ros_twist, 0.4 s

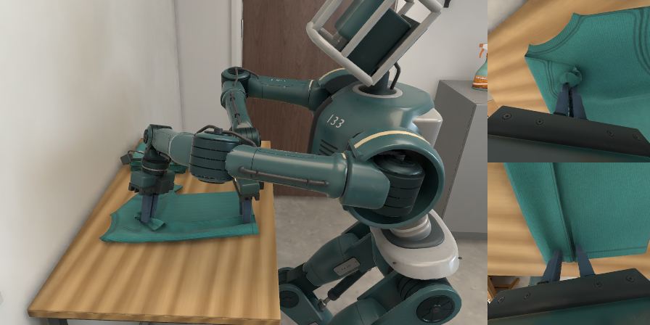R 308 -19 787, -1 0 -100, 26 -97 0, 28. L 556 8 788, 17 26 -95, -52 -80 -31, 4. Base. Camera 284 824 1373, 3 -89 -46, -100 -4 1

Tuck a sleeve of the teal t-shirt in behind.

right_twist: {linear: {x: 0.000, y: 0.001, z: -0.005}, angular: {x: 0.00, y: 0.00, z: 0.00}}
right_gripper: {position: 0.028}
left_twist: {linear: {x: 0.000, y: 0.000, z: 0.000}, angular: {x: 0.00, y: 0.00, z: 0.00}}
left_gripper: {position: 0.006}
cmd_vel: {linear: {x: 0.000, y: 0.000}, angular: {z: 0.000}}
